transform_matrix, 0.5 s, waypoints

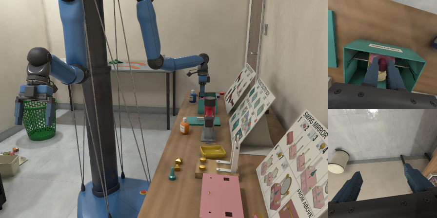R 325 -527 1012, 27 -34 -90, 76 65 -2, 94. L 217 562 870, 1 0 -100, -61 79 -1, 21. Base. Camera 1242 -835 1336, -67 68 -31, 72 70 -1
right matrix: -0.596 0.756 0.270 0.325 0.676 0.654 -0.339 -0.527 -0.433 -0.019 -0.901 1.012; gripper: 0.094
left matrix: -0.794 -0.609 0.006 0.217 -0.609 0.794 -0.004 0.562 -0.002 -0.007 -1.000 0.870; gripper: 0.021
base: 0.000 0.000 0.000

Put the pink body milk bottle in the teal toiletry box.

left matrix: -0.794 -0.608 0.007 0.217 -0.608 0.794 -0.002 0.562 -0.004 -0.006 -1.000 0.851; gripper: 0.000
